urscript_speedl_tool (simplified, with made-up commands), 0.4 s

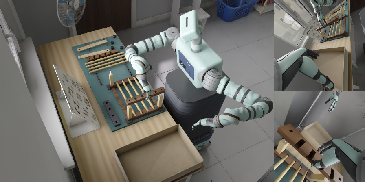R 76 1271 1043, -3 100 1, 39 2 -92, 29, tips 10 19 106, 18 60 107, 2 60 108. L 370 1208 755, 0 100 0, 96 0 -26, 81, tips 13 10 103, 18 -89 104, 3 -90 105. Base. Camera 1489, 1 76 64, 100 -1 0

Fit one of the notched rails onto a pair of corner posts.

right: speedl(in_tool([-0.003, 0.000, 0.011, 0.00, 0.00, -0.02]), a=5)
right: rq_move(211)
right: set_thumb([0.000, 0.000, 0.000])
right: set_index([0.000, 0.000, 0.000])
right: set_middle([0.000, 0.000, 0.000])
left: speedl(in_tool([0.000, 0.000, 0.000, 0.00, 0.00, 0.00]), a=5)
left: rq_move(0)
left: set_thumb([0.000, 0.000, 0.000])
left: set_index([0.000, 0.000, 0.000])
left: set_middle([0.000, 0.000, 0.000])
set_base([0.000, 0.000, 0.000])
